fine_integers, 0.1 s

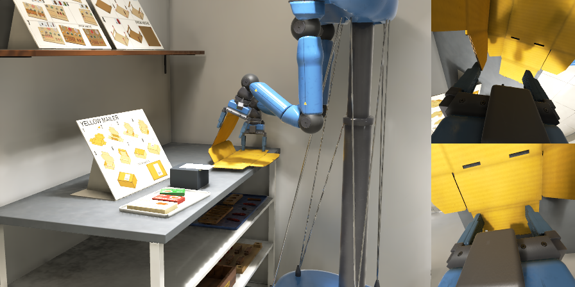R 402 -237 16, -1 16 -99, 100 3 0, 94. L 403 145 162, 39 0 -92, -92 -4 -39, 94. Base. Camera -305 2378 492, 32 -93 -16, -94 -33 0
40249,-23693,1648,-20976,-21704,-1741,9354,40341,14459,16192,-20492,19618,-4167,9400,0,0,0

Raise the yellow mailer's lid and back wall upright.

40266,-23685,83,-20916,-21606,-1803,9400,35875,14032,15115,-21081,20144,-4280,9400,1,-7,-1
